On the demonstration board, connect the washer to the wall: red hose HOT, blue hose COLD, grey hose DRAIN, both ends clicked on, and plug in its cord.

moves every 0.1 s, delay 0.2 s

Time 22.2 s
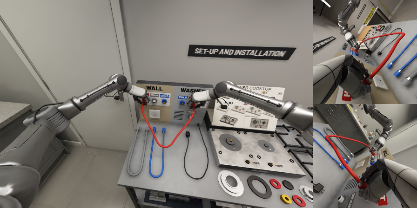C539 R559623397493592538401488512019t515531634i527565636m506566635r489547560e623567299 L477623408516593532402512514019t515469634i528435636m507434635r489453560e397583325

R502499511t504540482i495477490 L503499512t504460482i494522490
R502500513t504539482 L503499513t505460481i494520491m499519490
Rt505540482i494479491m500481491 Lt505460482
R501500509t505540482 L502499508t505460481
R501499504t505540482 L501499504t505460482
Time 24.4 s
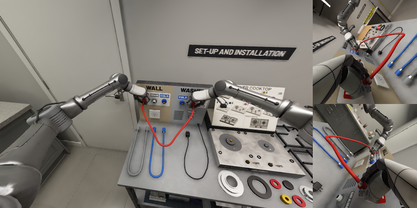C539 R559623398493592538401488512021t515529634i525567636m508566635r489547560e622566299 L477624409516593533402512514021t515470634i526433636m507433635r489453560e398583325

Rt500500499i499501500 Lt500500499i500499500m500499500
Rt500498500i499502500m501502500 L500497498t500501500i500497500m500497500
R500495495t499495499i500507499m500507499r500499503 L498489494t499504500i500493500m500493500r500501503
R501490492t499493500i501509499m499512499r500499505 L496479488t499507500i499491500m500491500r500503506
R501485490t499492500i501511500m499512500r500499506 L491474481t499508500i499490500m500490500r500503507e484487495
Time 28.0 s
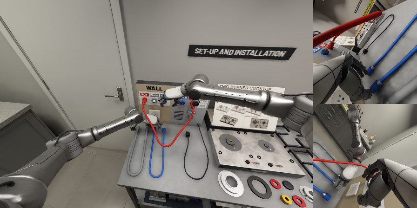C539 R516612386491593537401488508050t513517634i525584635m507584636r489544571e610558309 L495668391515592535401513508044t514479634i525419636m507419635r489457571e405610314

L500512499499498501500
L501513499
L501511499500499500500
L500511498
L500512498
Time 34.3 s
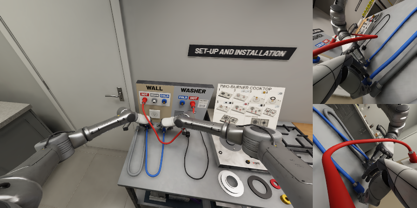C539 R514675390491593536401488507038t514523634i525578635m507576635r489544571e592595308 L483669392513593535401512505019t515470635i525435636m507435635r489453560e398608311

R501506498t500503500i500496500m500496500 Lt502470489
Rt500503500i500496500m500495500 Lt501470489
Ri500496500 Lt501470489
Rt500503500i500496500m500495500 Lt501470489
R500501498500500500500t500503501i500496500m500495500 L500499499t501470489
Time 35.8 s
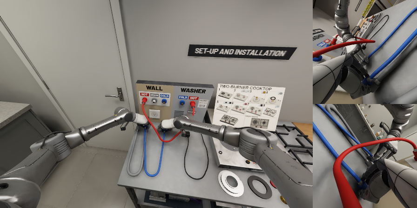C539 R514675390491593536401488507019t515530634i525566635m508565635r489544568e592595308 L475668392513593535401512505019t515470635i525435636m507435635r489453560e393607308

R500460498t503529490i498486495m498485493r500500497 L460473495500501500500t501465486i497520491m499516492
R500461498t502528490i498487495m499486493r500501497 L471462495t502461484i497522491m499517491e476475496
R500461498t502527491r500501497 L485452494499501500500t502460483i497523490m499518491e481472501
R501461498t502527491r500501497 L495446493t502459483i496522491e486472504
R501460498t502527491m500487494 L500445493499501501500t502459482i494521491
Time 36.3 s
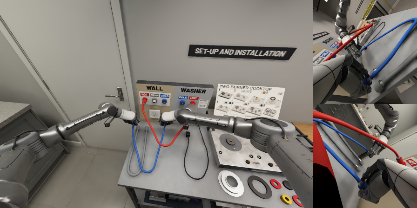C539 R514655390491593537401488507019t515530634i525566635m506565635r489545563e599582310 L458652390514593535401512506019t515470635i528436636m508435635r489453560e379595304

R501460498t502529490i498486495m500486494r500501498 L501444493499502500500t503459482
R501461498t502527491i499487495m500487494 L501444493t503459482
R500461498t502527491r500501499 L504445493t503459482
R501461498t502527491e502478504 L510447493499501500500t503459482
R503462497t501527491e504477502 L524457493499502500500t503459482
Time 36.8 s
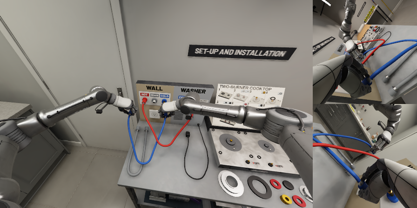C539 R514634390491593537401488507019t515530634i526566635m506565635r489546560e604571311 L458624386514593534401512508019t515470635i526436636m508435635r489453560e372581305

R509463496t501527491e508478499 L540472495t503459482
R518469492t501527491e514483494 L551487497t501466487i497518492m498515493
R528478489499501500500t502529490i497486495m500486494e521487488 L555495498500501500500t500470490i497516494m498513495
R535489485499502500500t502533487i497484494m499484492e525492484 L556499497500502500500t501466487i497518492m498514493
R538499483499502500500t503536485i497482493m499482491e527498480 L556500496t502463485i496520492m499516492
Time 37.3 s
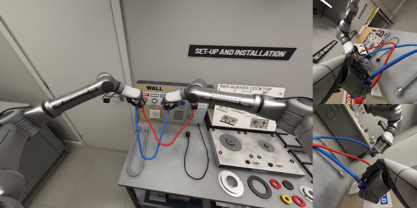C539 R522617386492593537401488508019t515530634i525566635m507565635r489546560e612560307 L481611385514593533401512510019t515470635i526436636m507435635r489453560e382578315

R538504486499502500500t503538484i497481492m499481490e523500482 L553503499t502459483i495522491m499518491
R536507490t503538484e519501484 L547509504501501499500t502459483
R529510500499502500500t503537484 L538516511t502460482i496522490
R518511514t503538484m497481491 L529521517500501500500t502460482i499524489
R508511520499501500500t502535486i497483493m497483491 L520523518500501500500t502460483
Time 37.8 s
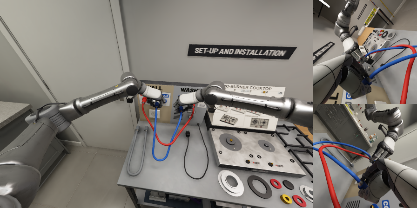C539 R539619383493593536401488511019t515530634i525566635m509565635r489546560e623559298 L503614387515593532401512512019t515470634i523435636m505435635r489453560e401583327

R502509518t501529490i498486495m498485493r500501500 L514521516t502460483i496523490
R500505511500501499500t502532488i498484494m500484492 L508514511t502459483i496522491
Rt501529490i498486495m499486494 L503506504t501459482
Rt501527491i498487495 Lt501459482i498523490
Rt501527491 Lt500466487i494517493m501514493
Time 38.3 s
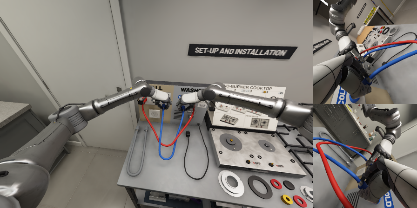C539 R541623390493593536402488513019t515530634i526566635m507565635r489547560e620562300 L511623394515594532402512513018t515471635i529437636m505435635r489453560e411587329

Rt501527491 Lt499469489i495515494m501512495
Rt501527491 Lt499469490
R499499500t501527491 Lt499469489
R498499500t501527491 L499500499t499469489
Rt501527491 Lt499469489
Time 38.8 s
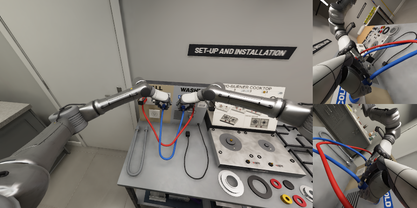C539 R541623390494593536402488513019t515530634i526566635m506565635r489547560e620562301 L511623394515593532402512513019t515471635i527437636m507435635r489453560e411587329

Rt501527491 Lt499469489
Rt501527491 Lt499469489
Rt501527491 Lt499469489
Rt501527491 Lt499469489
R500499500t501527491 L499499500t499469489
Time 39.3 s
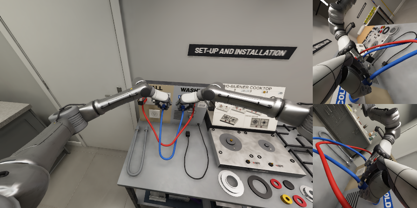C539 R541623391494593536402488513019t515530634i526566635m506565635r489547560e619562301 L511624394515593532402512513019t515471635i527437636m507435635r489453560e411587329

R500498505501499500500t501527491 L500497506499499500500t499469489
R500497510502499500500t501527491 L501496512498499500500t499469489
R500497510502499500500t501527491i497487495 L502496512t499469489
R500498509t501527491 L501497509t499469489
R500498507t500527491 L501498507500499500500t499469489
R500498505t500527491 L500498506t499469489
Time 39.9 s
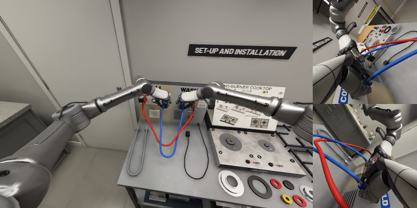C539 R541623395493592538401488511019t515530634i525566635m506565635r489547560e617564303 L511623399515594530401512512019t515471635i527437636m507435635r489453560e414585331

R501498503t501529490i498486495m500485493 L500498503t499469489
Rt501532488i498484494m500483492 Lt499469489
Rt502536486i498482493m499482491 Lt499469489i496516493
Rt502538484i497481492m498481490 Lt500467488i496517493m499513494
Rt502537484 Lt500464486i495519492m499515493
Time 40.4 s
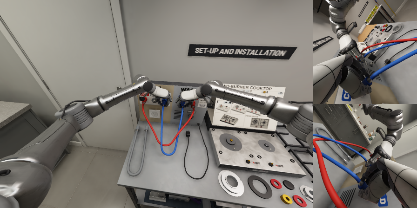C539 R541623398493592538401488511019t515530634i526566635m508565635r489547560e615564304 L512623402515594531401512511019t515471635i527437636m507435635r489453560e416585332

R501499500t502538483m498480490 L500499500t502457481i495522490m499518491
R501499503t502539483i497480492 L501499503t502457481i495523490
R502499506t502539483m499479489 L501499506t502456480
R503499509t502539483 L502500508t502456480
R502499510t502539483m504479489e490500506 L503500509t503455480i489519491m495517492
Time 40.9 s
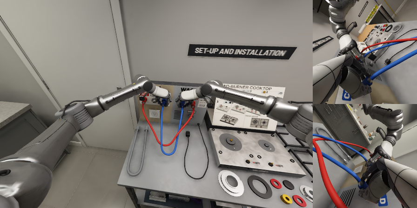C539 R542623399493592538401488511018t515531634i526566635m502565635r489547560e615565305 L512622403515594531401512511018t515471635i532439635m510435635r489453560e417584333

R503499511t502539483i495480491e489499508 L503501510t503455480
R503499513t502539482 L503500513t504456480i490521490
R502500511t502539482m498481490 Lt506456480i493520491m498519490
Rt505541482i496482493 Lt506456480i496522490
R501500505t505540482m496480490 L500499505t506456480i501523490
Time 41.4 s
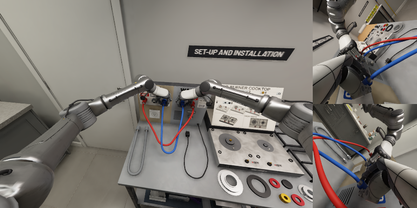C538 R542624403493593537401488511018t515530634i526565635m510565635r489547560e612566309 L512624407515594530401512511019t515470634i521436636m506435635r489453560e421584335

R500499499t505540482 L500499501t506456480
R500499497t505540482i497481492 L500499499t506456480
R500499495t505540482 L500499497t506456480
Rt505540482 Lt506456480
Rt505540482 Lt506456480
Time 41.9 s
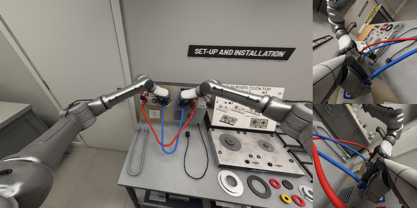C539 R542624401493592538401488511018t515531634i526565635m512565635r489547560e613565306 L512624405515594530401512511019t515470634i521436636m506435635r489453560e419585333

R500499497t505540482 L500498499t506456480
R500499498t505540482 L500498501t506456480
Rt505540482 Lt506456480
R500499498t505540482 Lt506456480
Rt505540482 Lt506456480
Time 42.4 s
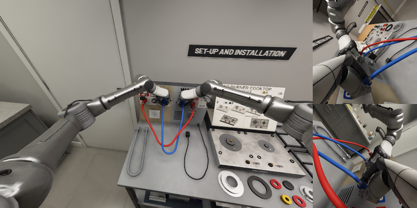C539 R542623401493592538401488511018t515531634i526565635m511565635r489547560e613565306 L512624404515594531401512511019t515470634i521436636m506435635r489453560e418585332

Rt505540482 Lt506456480
Rt504531488i497486494m495483492 L500499500t504466487i501519492m500514493
R500499497t501511497i499495498m498494498 L500499499t501488497i501506498m500505498
R500499496t500499500i500501500m501500500 L500499498t500501500i499500500m499500500
Rm501500500 Li498499500m499500500
Ri500501500m501501500 Li499499500m500499500
Rt500500499 Lt500500499i499499500
R500498496t500498499i500503499m501502499 L499497498t500502500i499497500m500497500
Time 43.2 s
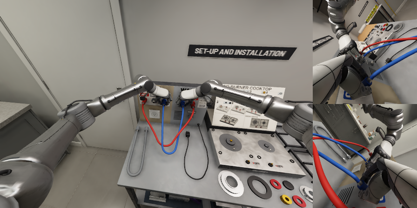C539 R542623400493592538401488511023t515528634i526567635m512568636r489547560e614565305 L512624404515594531401512511024t515473635i521434636m506434635r489453560e418585332

R500489491t499495500i500507500m500508499r500498503 L497488493t499504499i500492499m500493500r500502503
R502478486t499493500i500512500m498513499r500497507 L495478488t499505500i501489499m500489500r500503507
R506473481t499492501i500512501m498512500r500497507 L491473483t499506499i504488499m501488500r500503508e485487500
R512474478t499491500i499511500m497510500r500498507 L484473480t499507500i504489500m501489500r500502507
R526483476500500499500i499507500m497507500e523487480 L471480479501500500500t499507500i504491500m501491500r500500504
R539492475500500498500m497504501r500500503e527491474 L460488478t499504500r500500503
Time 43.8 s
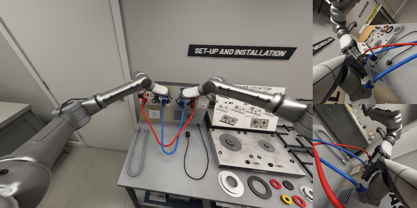C539 R544615394493592538401488511044t514520634i526580635m510581635r489544567e621558300 L509615399515594531401512511042t514479634i523421635m506421635r489456567e410580331

R546498475500500498500t500499500i500502500e527495472 L453494477501500500500
R548501475500500498500r500500501e526497470 L451496476501500500500
R546509476 L450497477501500500500
R541519477500500498500 L449500479501500500500
R528535481500500498500 L451513484501500500500
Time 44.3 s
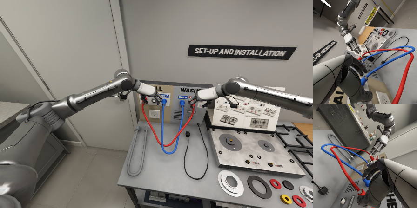C539 R568613381496592539401491511055t513515634i526586635m507586636r489543571e636555284 L484609387515593535401512511054t513484634i526414635m507414635r489457571e386578319

R515546486501501498500e504519492 L455525491
R506553490501501498500e499522499 L462537500501499500500
R502553492500500498500e496524502 L469544506
R500554492500500498500e494528503 L477548508501500500500
R497553493501501497500e492528505 L484549510502500500500
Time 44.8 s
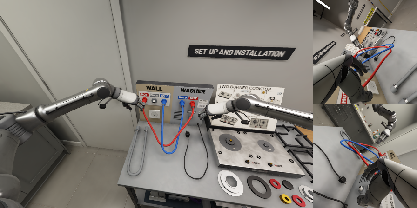C539 R577635374499592540401494512055t513515634i526586635m507586636r489543571e639565279 L464621384515592537401512510055t513484634i526414635m507414635r489457571e372582305

R488550498e486529512 L493551511502499500500
R476543506501500498500 L501550512502499500500
R465532514502500498500 L505549513502499500500
R460523518501501498500 L507547513
R465514516501501498500 L507537510502500500500
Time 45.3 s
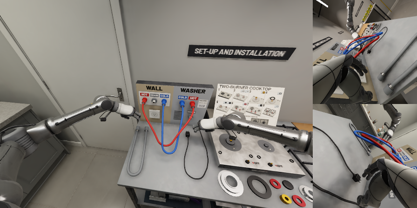C539 R568663376503591541401498512055t513515634i526586635m507586636r489543571e631579285 L459651391516591539401513510055t513484634i526414635m507414635r489457571e378596304

R474508511 L505526506
R486502505 L503512502
hold
L501498498501499501500
R500499498
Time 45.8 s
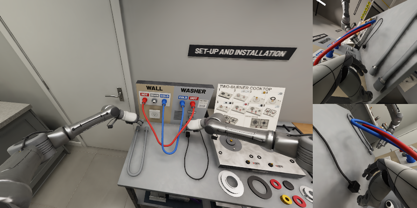C539 R557667381505591541401500513055t513515634i526586635m507586636r489543571e623585291 L461664394516590540401513510055t513484634i526414635m507414635r489457571e385602305

hold
hold
hold
L501498499
R500498498 L502497498
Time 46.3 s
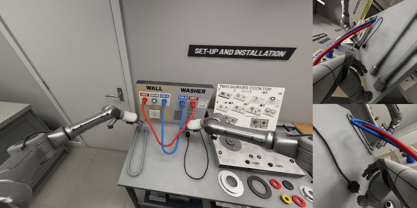C539 R557668381505591542401500513055t513515634i526586635m507586636r489543571e623585291 L461664394515590541401512509055t513484634i526414635m507414635r489457571e385602305

hold
hold
hold
R500507499501498499500t501503500i500497500m500496499 L501510499500499500500t501495500i500503500m500503500
R500515500501497499500t501505500i500495500m500494499 L502522498500497500500t501494500i500505500m500505500
R500519500m500495500 L502526498
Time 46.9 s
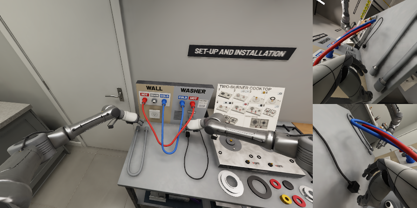C539 R557668381505591542401500513055t513515634i526586635m507586636r489543571e623586292 L462664394515590541401512509054t513484634i526414635m507414635r489457571e385603305

R501519499t501504500i500495500m500496500 L501524498500498500500t501496500i500505500m500505500
R501517498t500503500i500495500m500496500 L501522498i500505500m500505500
R500514498t500503500m500495500 L501519498t500497500
R500508498t500503500i500496500m500496500 L500510499501500500500t500497500i500504500m500505500
Rt500503500i500496500m500496500 L499502499i500504500m500505500
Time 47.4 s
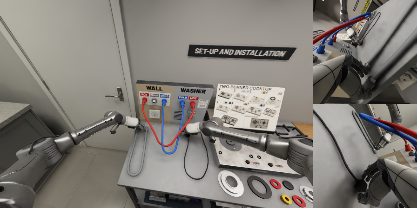C539 R557678382505590542401500510041t514521634i526578635m507578635r489543571e619591292 L462677394514590541401512506039t514477634i526422635m507422635r489457571e390609304

Rt500503500i500496500m500495500 Lt500497500i500504500
Rt500503500i500496500 Lt500497500i500504500m500505500
R500500499t500503500i500496500m500496500 L501499499t500497500i500504500m500505500
Rt500503500i500496500m500495500 Lt501497500i500504500m500505500
Rt500503500i500495500 Lt500501500i500504500m500499500
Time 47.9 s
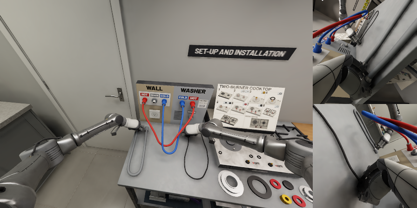C539 R557679382505590542401500510031t514526634i525574635m507572635r489543571e619591292 L462679394514590542401512506030t515473634i526427635m507428635r489457571e390610304

Rt501503500i500495500m500495500 Li500505500
Rt500499500i500495500m500501500 Lt500494499i500502500m500504499
Rt500501500i500499500m500499500 Lt502483496i499505498m499509497r500500498
Rt501511498i500496499m500495498r500500499 L500497499t503473492i498510496m499513495r500500497
Rt503526493i499490496m499488495r500500497 L500487499t504463486i497517493m499518492r500500497
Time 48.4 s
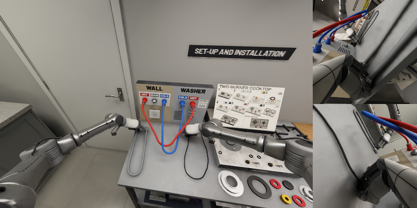C539 R557679382504590542401500510027t515526634i525569636m507569636r489543571e619591293 L462679394514590542401512506026t515473634i526431636m507430635r489457571e390610304

Rt504537486i498483494m499482492 L501476499t504463485i497518493r500500497
Rt504537485i497481493m499481491r500500497 L500469499t504463485m499519492r500500497e490485505
Rt504538485i497480493m499480491r500500497e497498504 L500465497t504463485r500500497e489483504
Rt504537485r500500497 L499460495501501499500t504463485r500499497e487483501
Rt504537485r500500497 L498455494503502499500t504463485r500499497e485482499
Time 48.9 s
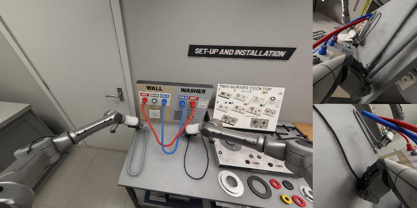C539 R557679382504590542401500510022t515530634i525568635m507567635r489543567e619591293 L462667394513590542401512506024t515471634i525431635m507431635r489457566e385604304

Rt504538484r500501497 L497451491504502499500t504463485r500499497e482480497
R501499498t504538484r500501497 L497448490505502499500t504463485r500499497
R500491493t504538484 L496447490505502499500t504463485
R499483487t504538484r500501498 L496447489504503499500t503463485r500499498
R499477482t503531488i498484494m500484492r500501498 L497446489505503499500t503463485r500498499
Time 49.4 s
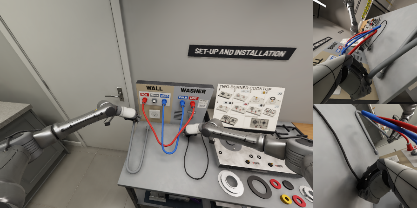C539 R557679381505590542401500511022t515530634i525568635m506567635r489544563e620590292 L461644390516586548401513510024t515471634i525431635m507431635r489455561e374593301

R499478478500499500500t502529490i498485495m500485493 L497446489505503499500t503463485
R500484474500495500500t503532488i498483494m500483492r500502499 L496447489504502499500t503463485
R502491471500492500500t503536485i497481493m499481491 L495447489504502499500t503463485
R503496470500492500500t504538484m499480490 L496447489504503499500t503463485
R503498469499492500500t504538484 L496446490505503499500t503463485
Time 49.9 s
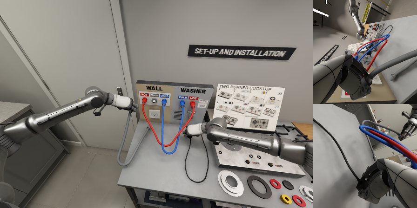C539 R557669371503590543400501506022t515529634i526568635m507567636r489546560e629585286 L458615385519581555402513515024t515471634i525431635m507431635r489453560e366580298

R503499468499491500500t503535486i497482493m499482491 L496446490505502499500t503463485
R503499468500491501500t503536485m499481491 L496447489504502499500t503463485e492471497
R504499469500492501500t504538484i497481492 L496448485504503499500t502463485e492471495
R504499470499492500500t503538484 L495449481505503499500t502463485
R503498473499492500500t503538484i497481493e506489495 L495453475505503499500t502463485
